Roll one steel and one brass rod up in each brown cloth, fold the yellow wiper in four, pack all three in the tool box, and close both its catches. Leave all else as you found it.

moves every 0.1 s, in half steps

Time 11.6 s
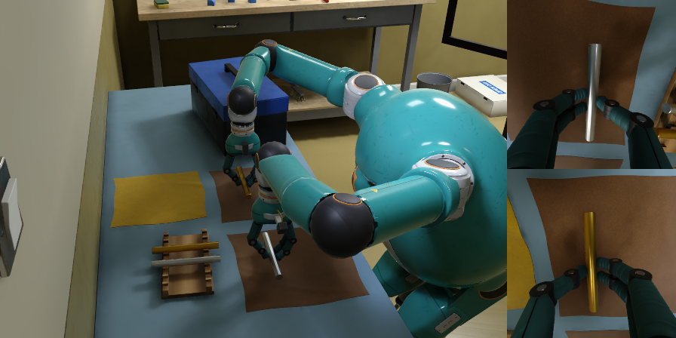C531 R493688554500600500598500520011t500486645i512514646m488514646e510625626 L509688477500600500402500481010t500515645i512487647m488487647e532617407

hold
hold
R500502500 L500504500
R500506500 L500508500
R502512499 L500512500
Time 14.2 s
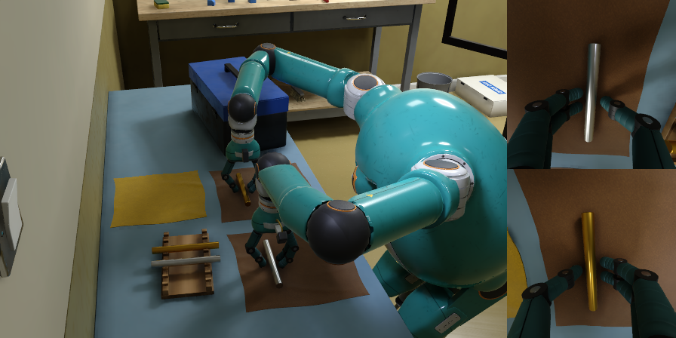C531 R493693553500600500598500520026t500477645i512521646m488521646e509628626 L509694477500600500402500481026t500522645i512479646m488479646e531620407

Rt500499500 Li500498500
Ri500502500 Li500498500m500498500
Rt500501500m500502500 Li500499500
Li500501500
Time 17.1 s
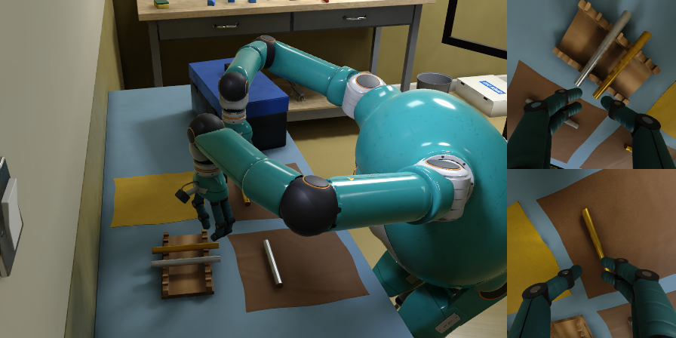C531 R488677549500600500599500486027t500478645i512521646m488522646e507621621 L476674481501600500437500578027t500522646i512479646m488478646e521617420

R491498492500516500500 L464500506501538502500
R491496492500516500500 L465500508499538503500
R492496494500516500500 L466500505498536501500
R492498494500514500500 L468500506500534500500
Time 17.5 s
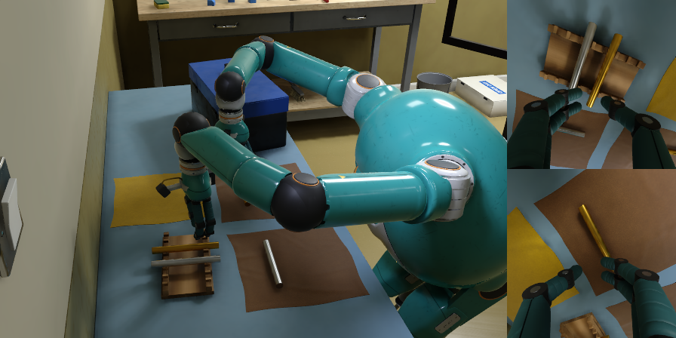C531 R486676548500600500597500474027t500478645i512521646m488522646e506621619 L468674482500600500460500592027t500522646i512479646m488478646e518619425

R494498494500512500500 L470500506500532500500
R494496494500512500500 L472500505501528502500
R494496496500510500500 L476500504501524502500
R495498497500508500500 L480504503500520500500
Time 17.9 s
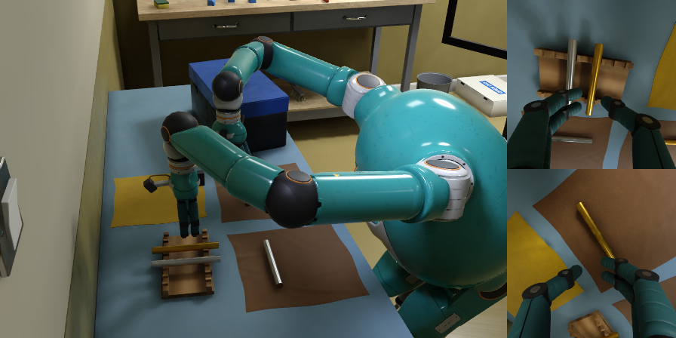C531 R485676547500600500594500467027t500478645i512521646m488522646e505620618 L463674483500600500479500598027t500522646i512479646m488478646e516620429

R497498497500508500500 L486510503500516500500
R497498497500508500500 L490516501500510500500
R497498497500506500500 L496520499
L498520501500502500500
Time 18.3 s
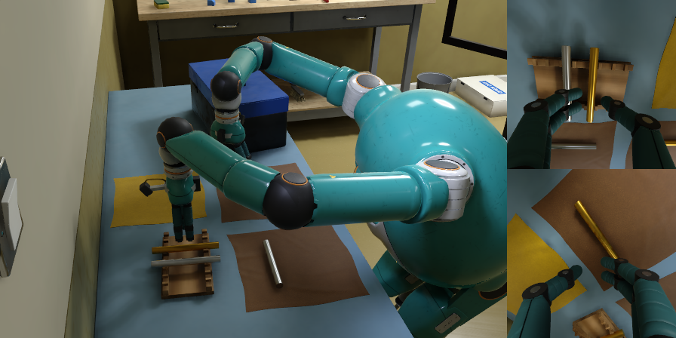C531 R484675546501600500592500462027t500478645i512521646m488522646e505620617 L461678483501600500486500599027t500522646i512479646m488478646e515622431

R497500499500502500500 L498516501
L501510502
L500504500
hold
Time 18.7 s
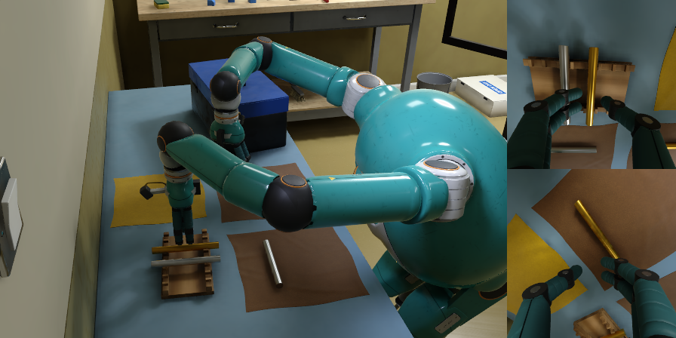C531 R484675546501600500592500461027t500478645i512521646m488522646e505620617 L461680483500600500486500599027t500522646i512479646m488478646e514624431

hold
hold
L500506500
L500514500
L503522501
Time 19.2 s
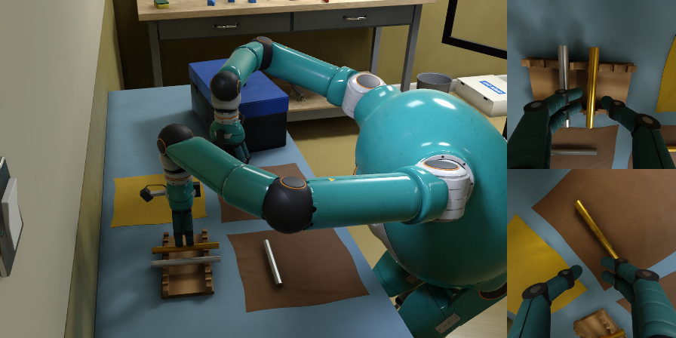C531 R484675546500600500592500461027t500478645i512521646m488522646e505620617 L461681483500600500486500599027t500522646i512479646m488478646e514624431

L503524501
L500526500
L500526500
L500520500
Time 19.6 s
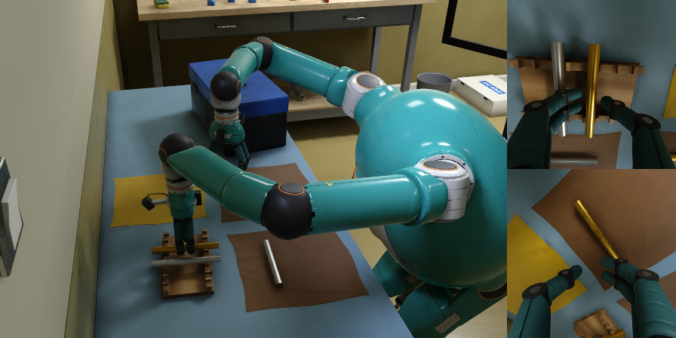C531 R484675546500600500592500461027t500478645i512521646m488522646e505620617 L461687483501600500486500599027t500522646i512479646m488478646e514627430

L500512500
L500506500
hold
hold
Lt500495500i500504500m500504500
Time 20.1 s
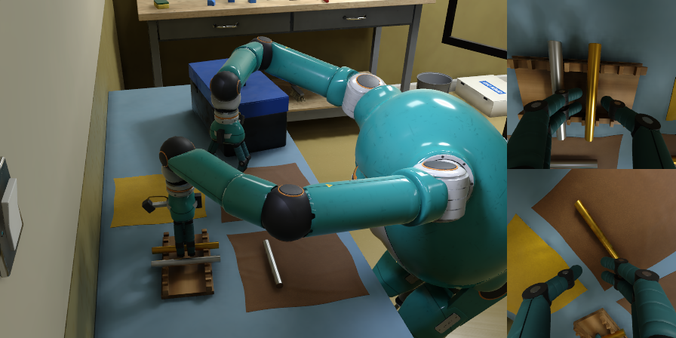C531 R484675546500600500592500461027t500478645i512521646m488522646e505620617 L461688483500600500486500599027t500522646i512479646m488478646e514628430

Lm500505500
Lt500494500i500504500
Lt500494500i500504500m500505500
Lt500495500i500504500m500505500
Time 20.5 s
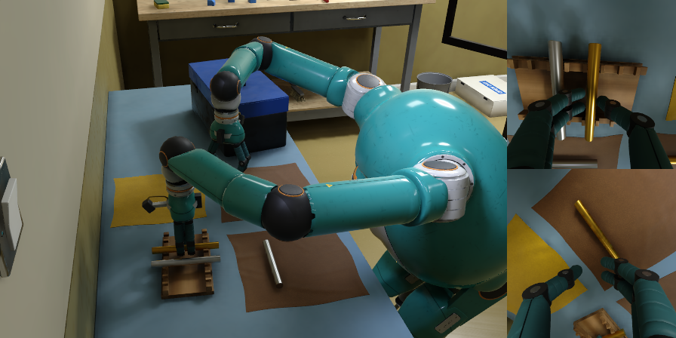C531 R484675546500600500592500461027t500478645i512521646m488522646e505620617 L461688483500600500486500599015t500516646i512484646m488484646e514628430

Lt500499500i500504500m500505500
L500500500i500505500m500501500
Lt500495498i500502499m500502499
Lt500488495i500505497m500506497
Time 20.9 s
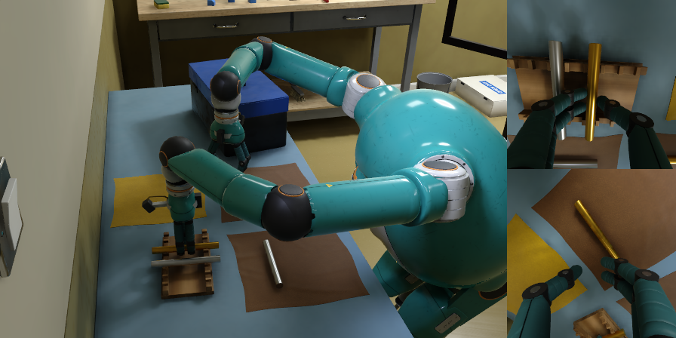C531 R484675546500600500592500461027t500478645i512521646m488522646e505620617 L461688483500600500486500599013t500515646i512486647m488485647e514628430

Lt500482493i500509496m500511496
Lt500483492i500511495m500512495
hold
Li500512496m500513495
hold
Lt500485493
L500498500
L500492500
L500484500e503482501
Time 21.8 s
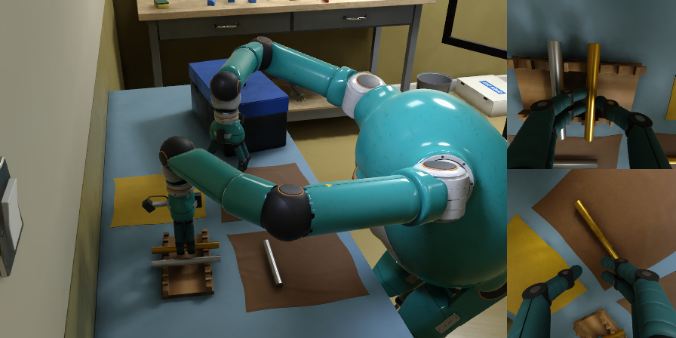C531 R484675546501600500592500461027t500478645i512521646m488522646e505620617 L461688483501600500486500599010t500513645i512486646m488486646e514628430

L500472500e503480501
L500462500e503480501
L504458499
L506450500501496502500
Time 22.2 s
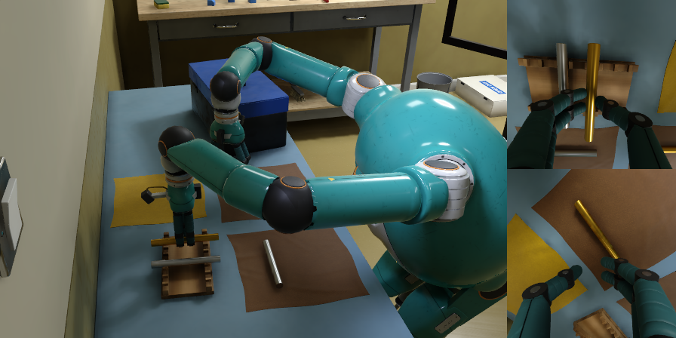C531 R484675546501600500592500461027t500478645i512521646m488522646e505620617 L461681483500600500486500599010t500513645i512486646m488486646e515623431

L520462495500488500500
L535474492500478500500
L549484488500470500500
L555490488500466500500
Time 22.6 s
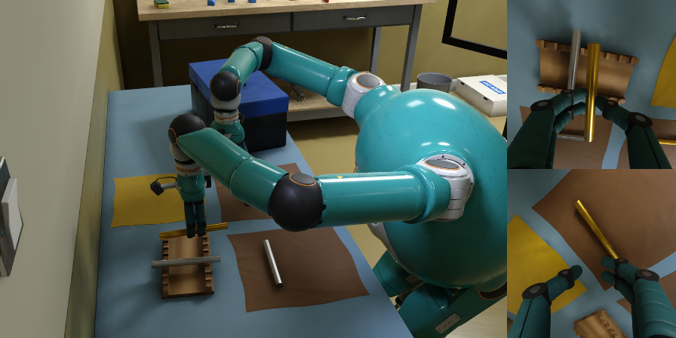C531 R484675546501600500592500461027t500478645i512521646m488522646e505620617 L468675482500600500472500596010t500513645i512486646m488486646e518620425

L559492486499464498500
L561492486499462498500
L559494486499462498500
L555496488500464500500
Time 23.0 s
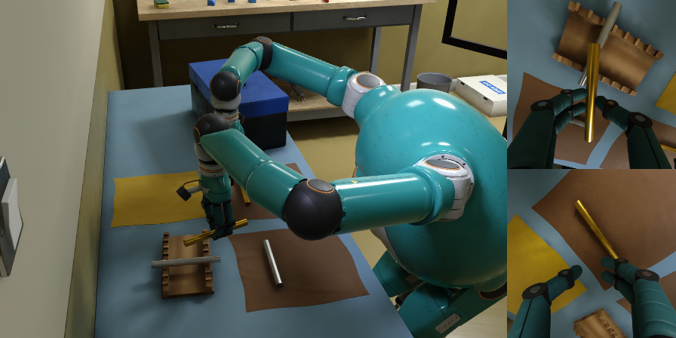C531 R484675546501600500592500461027t500478645i512521646m488522646e505620617 L481673479500600500447500585010t500513645i512486646m488486646e523617417

L549498494500464500500
L542500499499462498500
L537504502501462497500e514488487
L536504500500464500500
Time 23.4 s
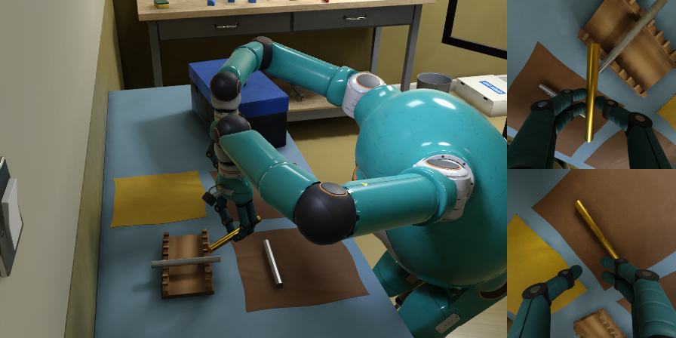C531 R484675546501600500592500461027t500478645i512521646m488522646e505620617 L490674478500600500426500567010t500513645i512486646m488486646e527616413

L536504500500464500500
L536504500500462500500
L536506500499462498500
L536504500499464498500
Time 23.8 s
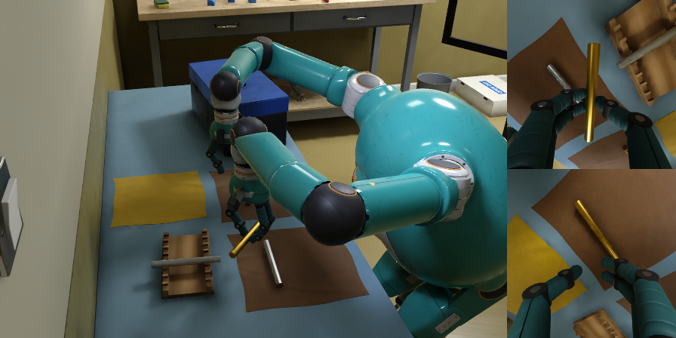C531 R484675546501600500592500461027t500478645i512521646m488522646e505620617 L498675478500600500410500544010t500513645i512486646m488486646e530614410

L537504502500462500500
L537504502500462500500
L536504500500464500500
L536504500502464499500
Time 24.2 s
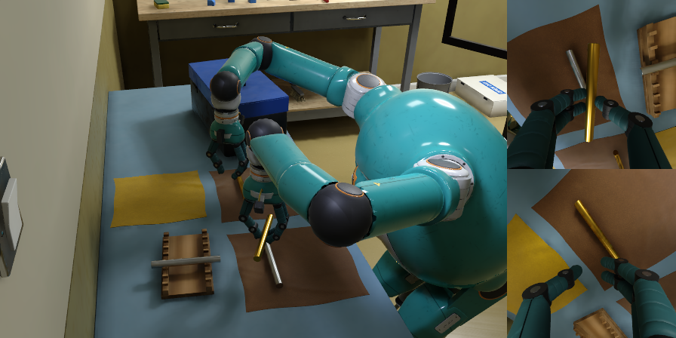C531 R484675546501600500592500461027t500478645i512521646m488522646e505620617 L506676479500600500402500518010t500513645i512486646m488486646e532613408

L534504501502464499500
L532504502499468498500
L528504501499470498500e508488497
L525506500500474500500
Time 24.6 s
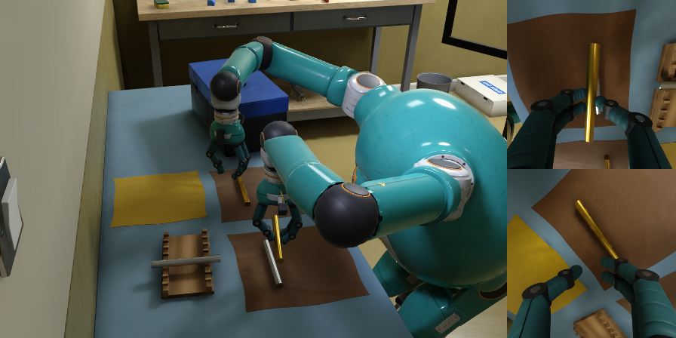C531 R484675546501600500592500461027t500478645i512521646m488522646e505620617 L513677479500600500400500493010t500513645i512486646m488486646e534612407

L523510501500480500500i500513494
L520518502500486500500
L515528501500492500500
L511532501500496500500
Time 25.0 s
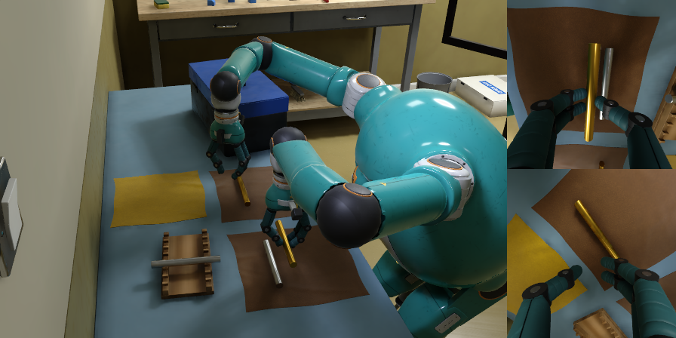C531 R484675546501600500592500461027t500478645i512521646m488522646e505620617 L517681479500600500402500482010t500513645i512486646m488486646e534613407

L509530501
L506524500
L504516501
L503510501
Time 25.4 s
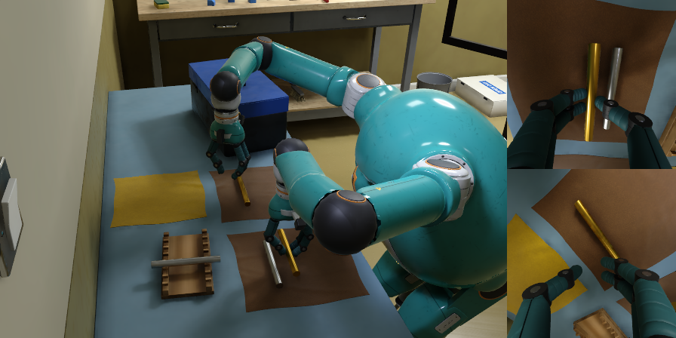C531 R484675546501600500592500461027t500478645i512521646m488522646e505620617 L518687479500600500402500481010t500513645i512486646m488486646e533616407

hold
L500502500
hold
hold
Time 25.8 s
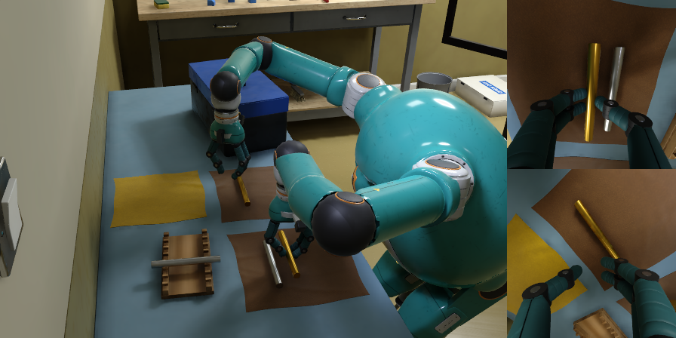C531 R484675546501600500592500461027t500478645i512521646m488522646e505620617 L518688479500600500402500481010t500513645i512486646m488486646e533616407

L500502500
L500506500
L500512500
L500514500
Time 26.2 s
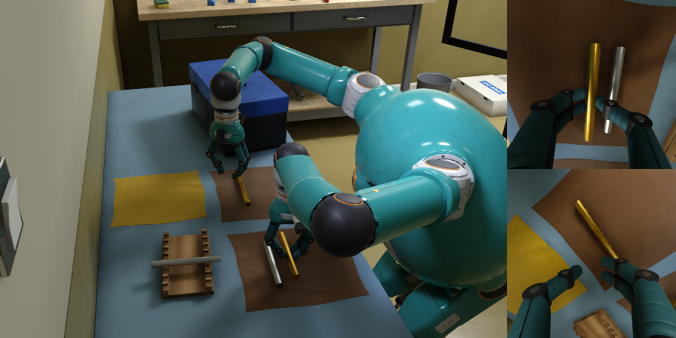C531 R484675546500600500592500461027t500478645i512521646m488522646e505620617 L518689479500600500402500481010t500513645i512486646m488486646e532617407

L500516500
L500516500
L500512500
L500508500
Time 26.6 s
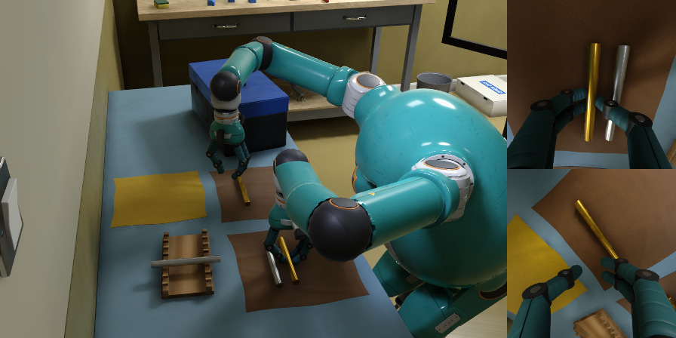C531 R484675546501600500592500461027t500478645i512521646m488522646e505620617 L518693479500600500402500481010t500513645i512486646m488486646e532619407

hold
hold
L500500500t500489496i500509497m500510497
Lt500496499i500503499m500503499
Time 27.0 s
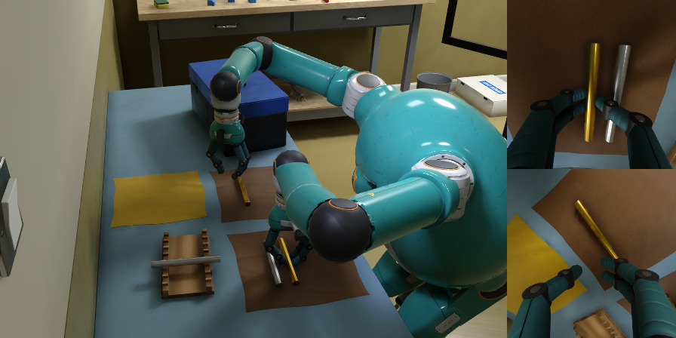C531 R484675546500600500592500461027t500478645i512521646m488522646e505620617 L518693479500600500402500481010t500513645i512486646m488486646e532619407

Lt500501500i500499500m500499500
Lt500502500i500498500m500498500
Lt500503500i500497500m500497500
Li500497500m500497500
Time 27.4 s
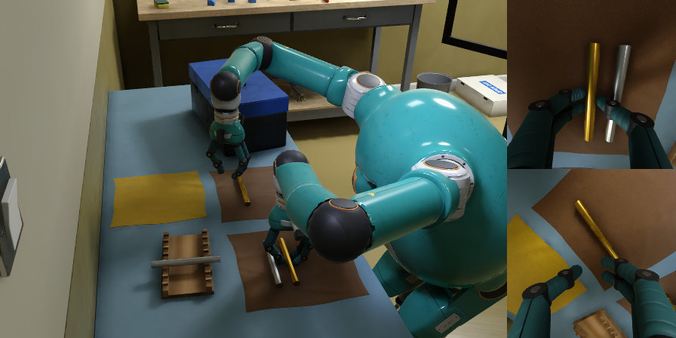C531 R484675546501600500592500461027t500478645i512521646m488522646e505620617 L518693479500600500402500481016t500516646i512483646m488483647e532619407

hold
Lt500503500i500499500m500499500
hold
Lt500503499
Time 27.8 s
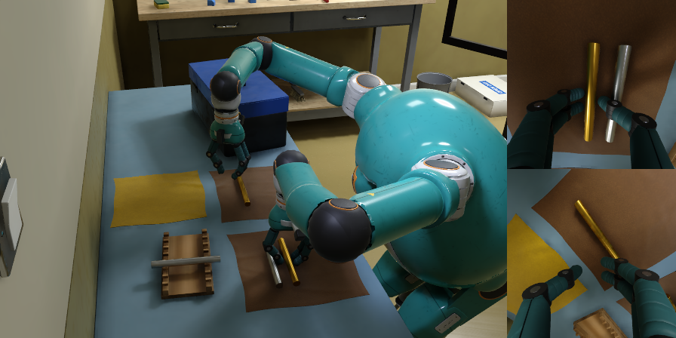C531 R484675546500600500592500461027t500478645i512521646m488522646e505620617 L518693479500600500402500481020t500518646i512482646m488482647e532619407

hold
Lt500502500
Lt500501500
Lt500500501
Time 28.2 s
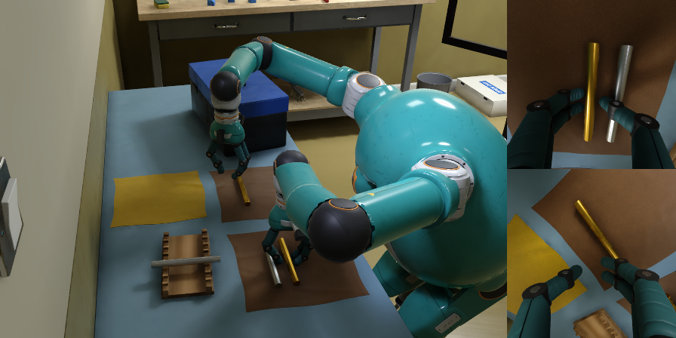C531 R484675546500600500592500461027t500478645i512521646m488522646e505620617 L518693479500600500402500481021t500520645i512482646m488482647e532619407

hold
hold
hold
R498500494500504500500 L500496500
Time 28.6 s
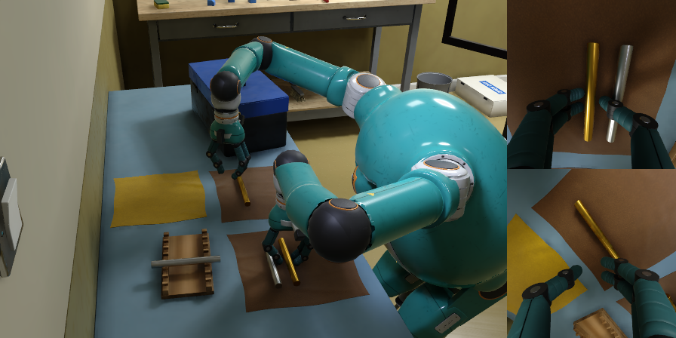C531 R484675546500600500592500461027t500478645i512521646m488522646e505620617 L518693479500600500402500481021t500520646i512482646m488482647e532619407

R497500486500508500500 L500492500
R494498475500512500500 L500486500
R488496466500514500500e485494469 L502480499
R486496458501520502500e485488461 L500474500
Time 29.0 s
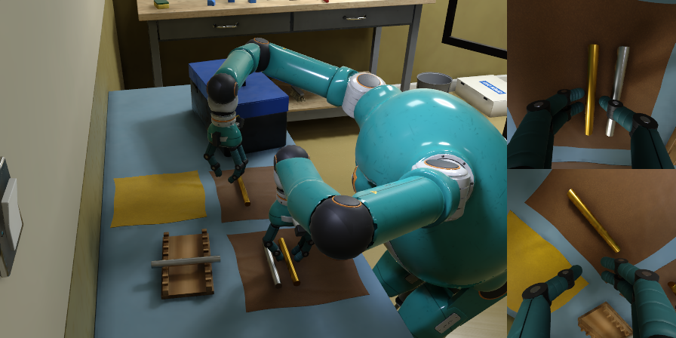C531 R482675540501600500588500452027t500478645i512521646m488522646e503620612 L519690479500600500402500481021t500520646i512482646m488482647e532618407

R485496448501524502500 L500470500e507480502
R481496439500528500500 L500466500e509474501
R477494434498532501500 L499462496
R478498434498532501500 L497468491
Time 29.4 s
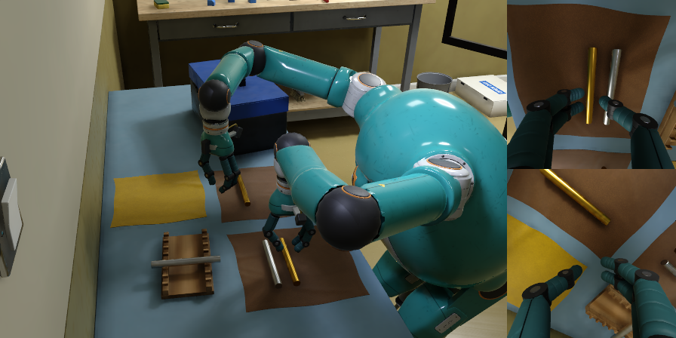C531 R477674527500600500575500434027t500478645i512521646m488522646e498618600 L518682479500600500402500481021t500520646i512482646m488482647e534613406

R477494432498532501500 L495474485
R477494432500532500500 L494482475
R479494433500532500500 L489488468
R479494431501534502500 L488492464
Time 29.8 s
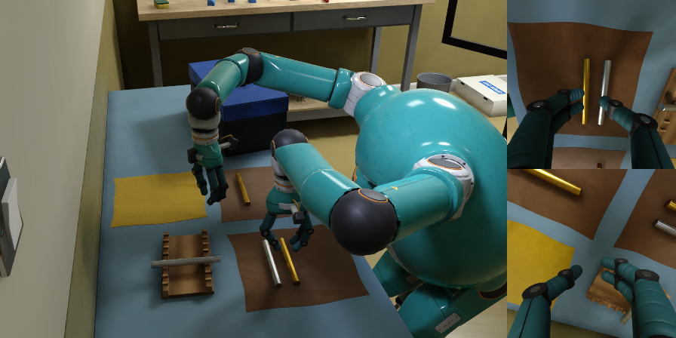C531 R473672512501600500557500418027t500478645i512521646m488522646e495618585 L516679473500600500402500481021t500520646i512482646m488482647e539612403

R477494432501534502500 L488494464
R479496431499532503500 L487494462
R481498431498530501500 L487496462
R482500428500526500500e512498418 L487494462
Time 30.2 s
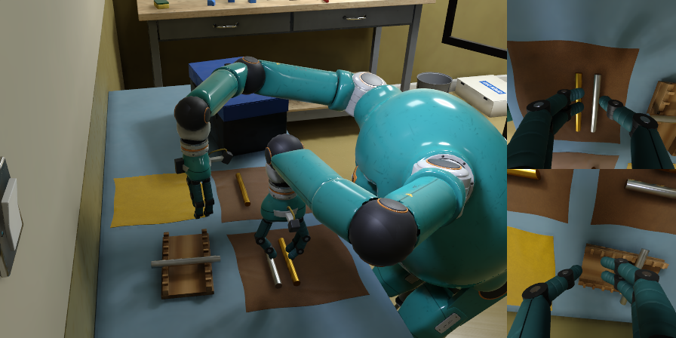C531 R468672497501600500537500407027t500478645i512521646m488522646e495619568 L514678465500600500402500481021t500520646i512482646m488482647e545613398

R483502424500522500500 L485494461
R484502423499520503500 L487494462
R485504425499518503500 L488496464
R487504430501518502500 L489496468
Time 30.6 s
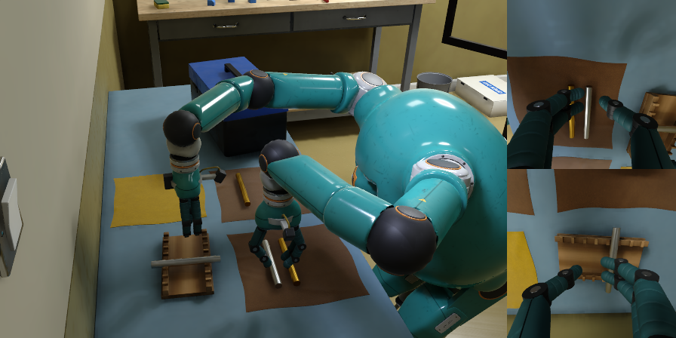C531 R465672481500600500523500403027t500478645i512521646m488522646e500620548 L511676457500600500402500481021t500520646i512482646m488482647e551614394

R488504441500516500500 L490496470
R491508455498512501500 L491494473
R494514468499508503500 L492496477
R495520480 L492498484
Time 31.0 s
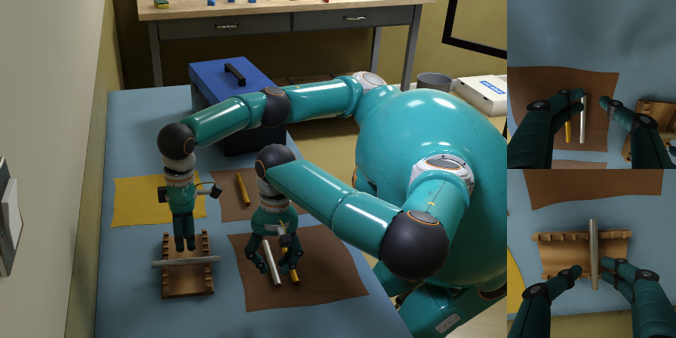C531 R463675472500600500515500401027t500478645i512521646m488522646e509624530 L509676451500600500402500481021t500520646i512482646m488482647e554614392

R497522491501502502500 L494498487
R497520497 L497498491
R497514499 L497498492
R500506500
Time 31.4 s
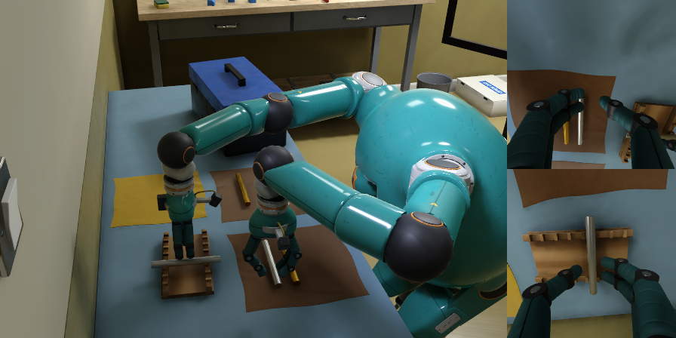C531 R463678471500600500514500401027t500478645i512521646m488522646e511627528 L508675449500600500402500481021t500520646i512482646m488482647e556615391

R500502500
hold
hold
R500508500
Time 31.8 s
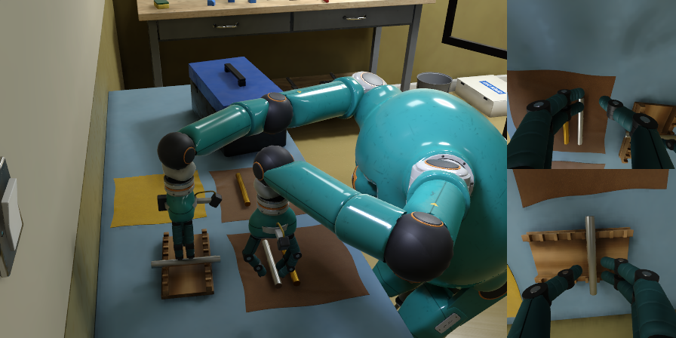C531 R463678471500600500514500401027t500478645i512521646m488522646e511627528 L508675449500600500402500481021t500520646i512482646m488482647e556615391

R500514500
R500522500
R499526498
R499528498
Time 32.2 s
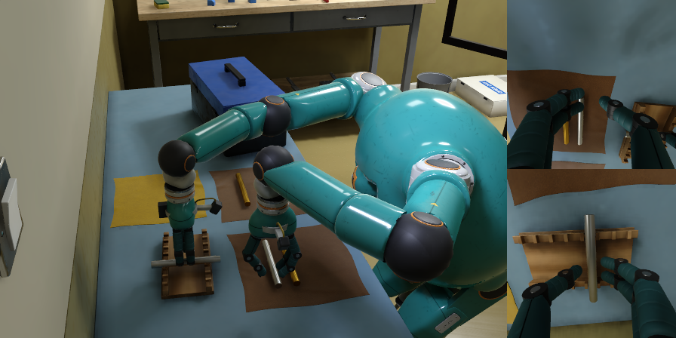C531 R463683471500600500514500401027t500478645i512521646m488522646e510629529 L508675449500600500402500481021t500520646i512482646m488482647e556615391

R499524498
R497520499
R498514501
R500506500
